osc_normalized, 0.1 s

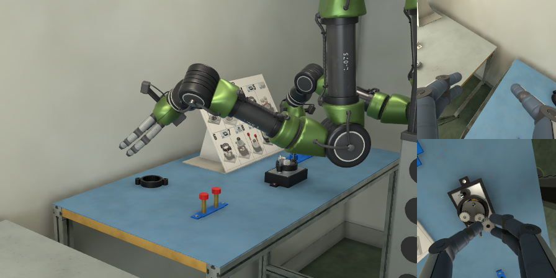R 401 -187 117, -4 1 -100, -96 26 4, 10, tips 0 -14 144, 12 13 146, -12 13 146. L 453 435 262, 63 36 -68, 55 -83 7, 79, tips 0 49 146, 12 -48 147, -12 -47 147. Base. Camera -541 1368 646, 61 -74 -27, -77 -64 1

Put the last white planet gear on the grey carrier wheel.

[0.019, -0.043, 0.004, -0.008, -0.004, 0.017, 1.00, 0.000, 0.000, 0.000, 0.000, 0.000, 0.000, 0.000, 0.000, 0.000, 0.000, 0.000, 0.000, 0.000, 0.000, 0.000, -0.26, 0.000, 0.000, 0.000, 0.000, 0.000, 0.000, 0.000, 0.000, 0.000, 0.000, 0.000, 0.000]
